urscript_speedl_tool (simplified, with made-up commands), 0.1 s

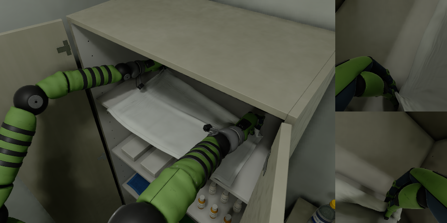R 296 664 605, 50 77 40, 60 -64 48, 6, tips 13 33 146, 24 52 144, 6 55 144. L -44 670 1046, 31 62 72, -82 55 -12, 4, tips 15 -33 146, 23 -51 144, 6 -52 143. Camera 1924, -2 68 73, 100 3 0

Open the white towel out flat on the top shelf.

right: speedl(in_tool([0.000, 0.000, 0.000, 0.00, 0.00, 0.00]), a=5)
right: rq_move(226)
right: set_thumb([0.000, -0.044, 0.004])
right: set_index([-0.001, 0.028, 0.006])
right: set_middle([0.000, 0.015, 0.000])
left: speedl(in_tool([0.000, 0.000, 0.000, 0.00, 0.00, 0.00]), a=5)
left: rq_move(227)
left: set_thumb([-0.001, 0.030, 0.001])
left: set_index([0.001, -0.023, 0.000])
left: set_middle([0.000, -0.016, -0.001])
